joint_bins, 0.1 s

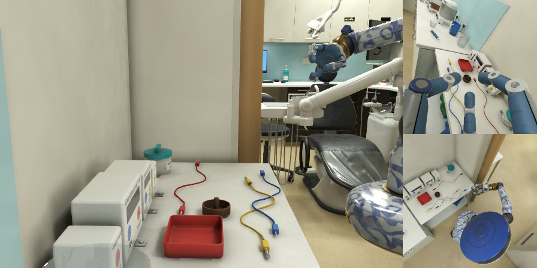R joints -45 -39 -82 118 37 85 -16, 317 -77 1226, 35 91 -23, 93 -36 -1, 31, tips 0 -24 146, 20 11 146, -20 11 146. Torso joints 526. Base. Camera 384 1070 1269, 21 -96 -20, -98 -22 0

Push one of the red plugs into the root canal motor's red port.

133 132 138 126 125 126 127 57 128 128 128 128 128 128 128 128 128 128 128 128 128
